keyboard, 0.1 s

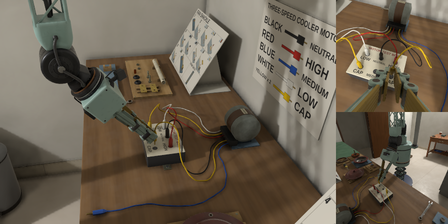R -56 544 734, 57 79 23, 38 0 -93, 11. Camera 651, 0 54 84, 100 -1 0

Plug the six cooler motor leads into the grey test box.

> a1 f4 l1 x11
